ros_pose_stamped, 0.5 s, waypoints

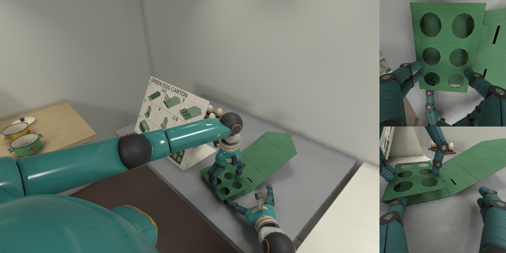R 529 -177 22, 84 44 -31, 50 -86 13, 126, tips 0 -75 145, 12 74 147, -12 74 147. L 551 -90 46, -2 3 -100, 74 -67 -3, 77, tips 0 49 145, 12 -45 147, -12 -45 147. Base. Camera -14 -229 644, 76 36 -54, 40 -92 -6
right_pose: {position: {x: 0.5290, y: -0.1766, z: 0.0223}, orientation: {x: -0.771, y: -0.248, z: -0.578, w: 0.099}}
right_gripper: {position: 0.1261}
right_thumb: {thumb_x: 0.0000, thumb_y: -0.0754, thumb_z: 0.1451}
right_index: {index_x: 0.0115, index_y: 0.0737, index_z: 0.1467}
right_middle: {middle_x: -0.0115, middle_y: 0.0737, middle_z: 0.1467}
left_pose: {position: {x: 0.5509, y: -0.0896, z: 0.0463}, orientation: {x: -0.914, y: -0.404, z: 0.002, w: 0.015}}
left_gripper: {position: 0.0766}
left_thumb: {thumb_x: 0.0000, thumb_y: 0.0488, thumb_z: 0.1453}
left_index: {index_x: 0.0115, index_y: -0.0450, index_z: 0.1468}
left_middle: {middle_x: -0.0115, middle_y: -0.0449, middle_z: 0.1467}
base: {forward: 0.0000, left: 0.0000, turn_left: 0.000}

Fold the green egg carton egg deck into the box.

right_pose: {position: {x: 0.5287, y: -0.1766, z: 0.0219}, orientation: {x: -0.771, y: -0.249, z: -0.578, w: 0.098}}
right_thumb: {thumb_x: 0.0000, thumb_y: -0.0761, thumb_z: 0.1447}
right_index: {index_x: 0.0115, index_y: 0.0736, index_z: 0.1468}
right_middle: {middle_x: -0.0115, middle_y: 0.0736, middle_z: 0.1468}
left_pose: {position: {x: 0.5440, y: -0.0835, z: 0.0477}, orientation: {x: -0.914, y: -0.405, z: -0.017, w: -0.027}}
left_gripper: {position: 0.0737}
left_thumb: {thumb_x: 0.0000, thumb_y: 0.0458, thumb_z: 0.1457}
left_index: {index_x: 0.0115, index_y: -0.0448, index_z: 0.1468}
left_middle: {middle_x: -0.0115, middle_y: -0.0457, middle_z: 0.1467}
